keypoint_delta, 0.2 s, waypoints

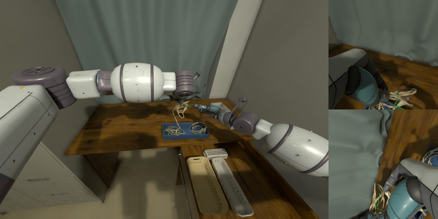R 193 368 548, -94 -10 34, 21 60 77, 38, tips 21 18 153, 21 99 155, 9 55 93. L 92 349 571, 38 86 33, 69 -2 -73, 0, tips 21 -48 154, 25 -66 156, 9 -56 79. Base. Head 0 36. Camera 751, 0 58 81, 100 0 0

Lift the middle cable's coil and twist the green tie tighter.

R495502498503508510497493490t500509500i500489500m500500500 L500500500t502478492i503521492m500500500 B500500500
